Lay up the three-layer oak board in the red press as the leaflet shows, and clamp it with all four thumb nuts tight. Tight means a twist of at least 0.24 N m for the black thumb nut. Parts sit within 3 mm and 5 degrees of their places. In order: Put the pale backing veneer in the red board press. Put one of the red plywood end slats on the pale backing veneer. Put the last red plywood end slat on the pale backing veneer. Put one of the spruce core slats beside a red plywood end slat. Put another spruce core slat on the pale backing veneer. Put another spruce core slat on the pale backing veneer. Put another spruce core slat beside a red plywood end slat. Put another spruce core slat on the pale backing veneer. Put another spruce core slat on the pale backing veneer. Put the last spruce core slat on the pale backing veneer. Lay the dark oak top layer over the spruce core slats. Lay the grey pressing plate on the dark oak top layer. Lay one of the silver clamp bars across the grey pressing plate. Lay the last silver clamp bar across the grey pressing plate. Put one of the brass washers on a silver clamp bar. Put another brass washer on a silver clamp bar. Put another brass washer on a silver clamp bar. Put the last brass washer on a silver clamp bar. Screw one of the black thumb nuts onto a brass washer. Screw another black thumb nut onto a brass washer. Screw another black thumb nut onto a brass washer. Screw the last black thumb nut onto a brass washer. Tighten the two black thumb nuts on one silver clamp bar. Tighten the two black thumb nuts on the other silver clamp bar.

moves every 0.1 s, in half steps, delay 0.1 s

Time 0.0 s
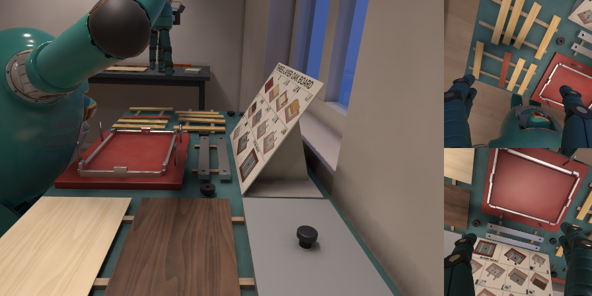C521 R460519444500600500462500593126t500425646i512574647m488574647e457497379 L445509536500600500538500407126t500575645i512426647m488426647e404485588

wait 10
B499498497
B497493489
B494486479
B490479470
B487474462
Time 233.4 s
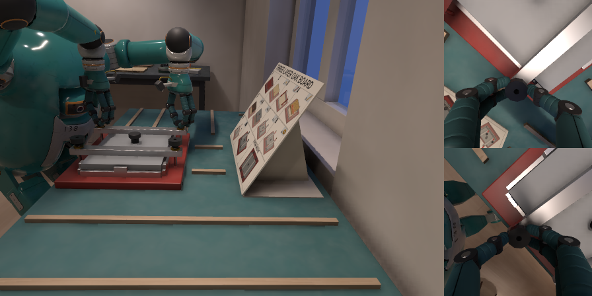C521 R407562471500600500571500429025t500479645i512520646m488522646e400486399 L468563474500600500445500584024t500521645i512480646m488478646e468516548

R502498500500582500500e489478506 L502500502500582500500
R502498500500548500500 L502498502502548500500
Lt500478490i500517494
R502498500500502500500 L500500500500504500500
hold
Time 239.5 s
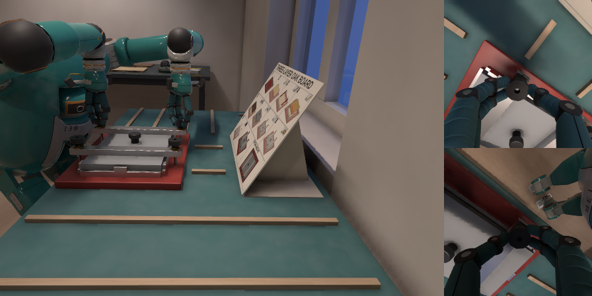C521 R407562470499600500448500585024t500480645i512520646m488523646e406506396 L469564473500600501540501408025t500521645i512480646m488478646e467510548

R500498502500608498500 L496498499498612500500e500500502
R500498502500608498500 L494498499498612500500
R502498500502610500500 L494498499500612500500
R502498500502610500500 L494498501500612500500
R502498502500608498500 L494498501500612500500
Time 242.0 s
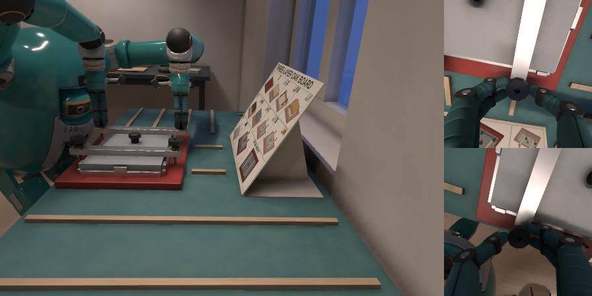C521 R407562472500600500542500409031t500476645i512523646m488525647e400485399 L468563474500600500479500598031t500525645i512478646m488475647e468515548

R498500500498432500500m500503499 L498500500500430500500m500497500
R500500500500410500500t500498500m500501500e507516494 L500500500500408502500t500502500i500497500
R500500498500398500500t500498500i500502500 L500500500500396502500i500498500
R500500498500392500500t500498500 L500500498500390500500t500501500i500498500
R500502500500390500500 L498502498500388500500t500501500
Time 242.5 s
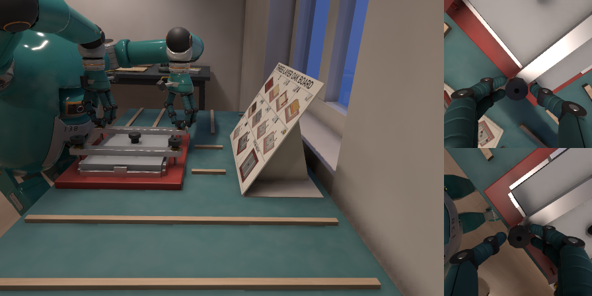C521 R407562471500600500596500471037t500473645i512526646m488527647e402490398 L468563473500600500412500547037t500527645i512474646m488473647e467514547

R500500498500390500500t500499500i500501500e505520495 L500500498500388500500t500501500
R500500498500390500500 L500500500500388500500
R500500500500392500500 L500500500500388500500
R500500500500392500500 L500498498500388500500e498486500
R502500500500390500500 L502500498498388500500
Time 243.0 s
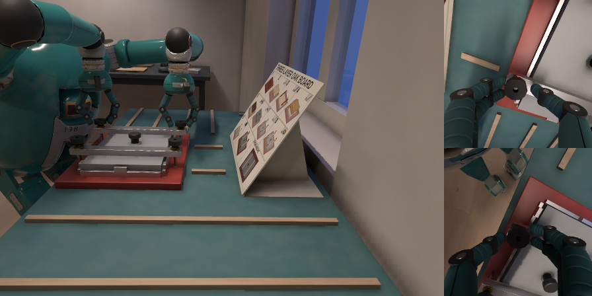C521 R407562471500600500573500568038t500472645i512527646m488527647e404497396 L468563473500600500416500446039t500528645i512473646m488472647e467513547

R502500500500390500500 L502500500498388500500
R500500500500392500500e506518501 L500500502500388502500
R500500500500392498500 L502498500500388502500
R500500500500390498500 L502500500500388500500
R502500500500390500500 L502500500500388500500
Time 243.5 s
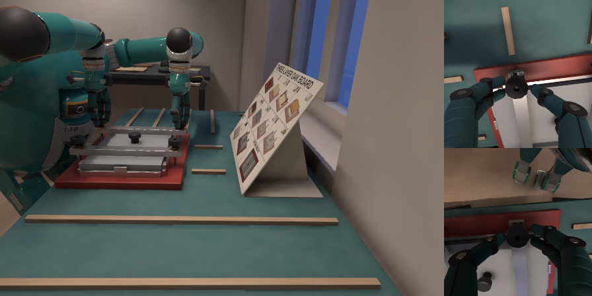C521 R407561471500600500478500598038t500472645i512527646m488527647e406503396 L468563473500600500507500400039t500528645i512473646m488472647e467511547

R502502502498392500500 L502500500500388500500
R500502502498392500500 L502500500500388500500e498488500
R500500502500390500500 L500500502500388500500
R500500500500390500500e504516501 L500500502500390500500
R500500502500392500500 L500500500500390502500
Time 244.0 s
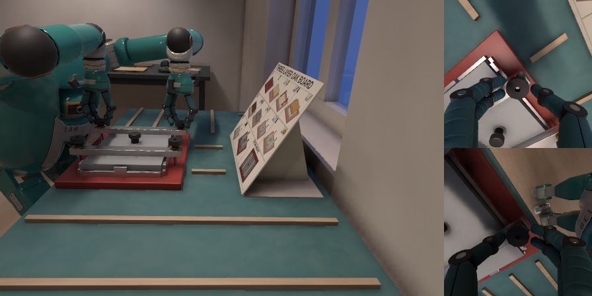C521 R407562471500600500405500530038t500472645i512527646m488527647e408510397 L468563473500600500590500457039t500528645i512473646m488472647e467508548

R500500502500392500500 L500500500500388502500
R500500502500390500500 L498502502500388500500
R500500500500390498500 L500498502500388500500
R498500500500392500500 L500498500500388500500e498486502
R498500500500394500500 L498500500500390500500
